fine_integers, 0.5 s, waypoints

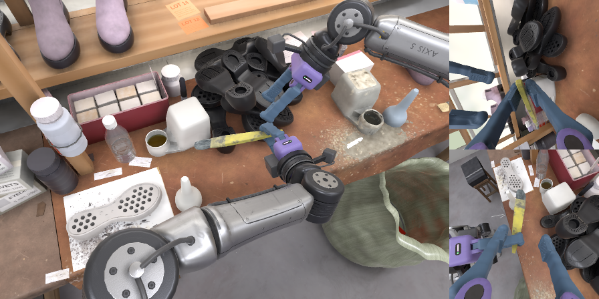R 623 -104 279, 6 54 -84, 82 -51 -27, 58. L 597 -97 213, 91 -9 -39, -40 -11 -91, 7. Camera 294 156 766, 46 -23 -86, -39 -92 3
62316,-10393,27927,-23430,-11977,-4208,5796,59734,-9729,21307,-15789,14967,-11373,740

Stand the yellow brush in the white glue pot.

62199,-20168,31339,-24882,-10068,-8700,5796,66989,-3420,22452,-18766,11719,-12872,0
